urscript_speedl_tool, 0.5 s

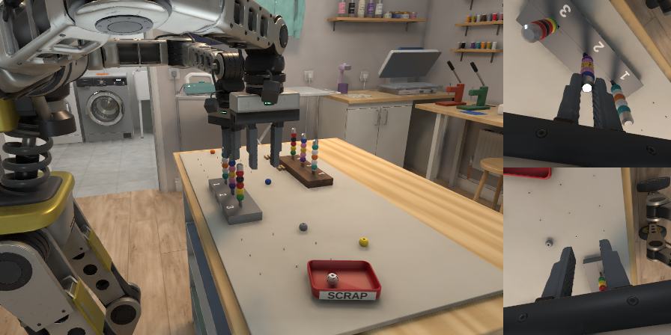R 21 196 591, 0 100 0, -95 0 -30, 30. L -50 254 820, 0 100 0, -77 0 64, 15. Base. Camera 1213, 0 33 94, 100 0 0

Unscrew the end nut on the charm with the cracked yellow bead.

speedl(in_tool([0.000, 0.000, 0.000, 0.00, 0.00, 0.00]), a=5) # right
rq_move(186) # right
speedl(in_tool([0.002, 0.000, 0.000, 0.00, -0.01, -1.81]), a=5) # left
rq_move(198) # left
set_base([0.000, 0.000, 0.000])
